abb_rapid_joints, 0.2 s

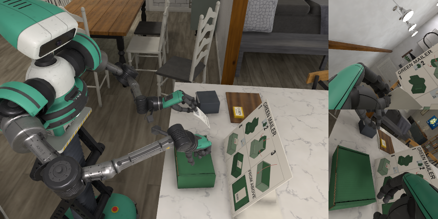R joints 77 36 -69 76 93 -64 -37, 581 -95 217, 11 0 -99, 35 94 4, 24, tips 15 27 125, 24 67 125, 6 67 125, -10 41 66, -22 39 60. L joints 32 41 -56 121 -42 -79 81, 535 165 235, 79 24 -56, -53 -17 -83, 0, tips 15 -40 124, 24 -51 125, 6 -52 125, -10 -42 56, -22 -42 51. Torso joints 404. Base. Camera 629 -768 961, -18 77 -62, 97 23 0
T_ROB_R: MoveAbsJ [76.6,36.1,-68.5,76.3,93.5,-63.9,-37.1], vmax, fine, tool0;
T_ROB_R: g_MoveTo 24.2;
T_ROB_R: Set_thumb [14.8,27.4,124.6];
T_ROB_R: Set_index [23.9,66.7,125.4];
T_ROB_R: Set_middle [6.4,66.6,125.5];
T_ROB_R: Set_ring [-9.9,40.6,66.1];
T_ROB_R: Set_little [-21.6,38.6,59.9];
T_ROB_L: MoveAbsJ [32.2,41.2,-56.1,121.0,-41.5,-79.5,80.7], vmax, fine, tool0;
T_ROB_L: g_MoveTo 0.0;
T_ROB_L: Set_thumb [15.3,-40.0,123.7];
T_ROB_L: Set_index [23.8,-50.7,125.4];
T_ROB_L: Set_middle [6.5,-51.5,125.0];
T_ROB_L: Set_ring [-10.4,-42.2,56.1];
T_ROB_L: Set_little [-21.8,-41.6,51.3];
Set_torso [403.9];
Set_base [0.0,0.0,0.0];

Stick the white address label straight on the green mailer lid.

T_ROB_R: MoveAbsJ [80.9,25.1,-69.8,60.8,95.5,-71.4,-48.3], vmax, fine, tool0;
T_ROB_R: g_MoveTo 24.3;
T_ROB_R: Set_thumb [14.8,26.7,124.1];
T_ROB_R: Set_middle [6.4,66.7,125.8];
T_ROB_R: Set_ring [-9.9,40.6,65.9];
T_ROB_R: Set_little [-21.2,39.1,59.5];
T_ROB_L: MoveAbsJ [36.8,29.7,-59.6,115.4,-43.8,-83.2,76.1], vmax, fine, tool0;
T_ROB_L: Set_thumb [16.4,-49.1,120.2];
T_ROB_L: Set_index [22.1,-44.6,123.0];
T_ROB_L: Set_middle [6.2,-46.9,122.3];
T_ROB_L: Set_ring [-10.6,-42.4,55.8];
T_ROB_L: Set_little [-21.1,-40.7,52.2];
